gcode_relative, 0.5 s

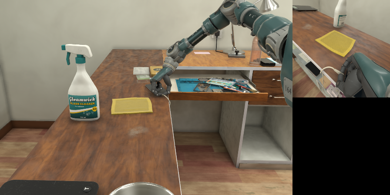R 422 -470 337, -14 39 -91, 94 34 0, 0, tips 19 37 106, 19 53 105, 6 45 61, -10 44 54, -22 43 50. Camera 460 655 759, 3 -94 -35, -100 -3 0

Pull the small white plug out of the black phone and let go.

G91 G1 X-1.1 Y0.8 Z1.0 A4.0 B1.5 C-0.2 S0.0
M100 (thumb) 1.6 10.5 -9.6
M100 (index) 2.0 -8.2 -7.8
M100 (middle) 0.0 0.0 1.3
M100 (ring) -0.2 -1.0 1.0
